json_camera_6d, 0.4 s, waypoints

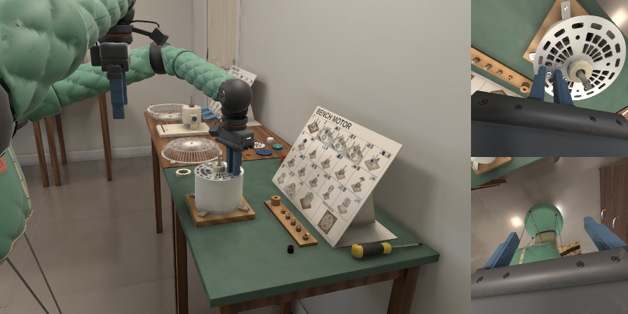R -229 -103 744, -3 94 35, 22 35 -91, 110. L -5 35 1046, -3 94 35, -65 -28 70, 14. Camera 540, 3 -94 -35
{"right": {"position": [-0.229, -0.103, 0.744], "rotation": [0.975, -0.051, 0.215, 0.219, 0.348, -0.911], "gripper": 0.110}, "left": {"position": [-0.005, 0.035, 1.046], "rotation": [-0.759, 0.209, -0.617, -0.651, -0.282, 0.705], "gripper": 0.014}}

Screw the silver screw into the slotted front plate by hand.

{"right": {"position": [-0.228, -0.103, 0.744], "rotation": [0.975, -0.052, 0.215, 0.219, 0.348, -0.912], "gripper": 0.110}, "left": {"position": [-0.006, 0.035, 1.046], "rotation": [0.059, 0.352, -0.934, -0.998, -0.005, -0.065], "gripper": 0.014}}
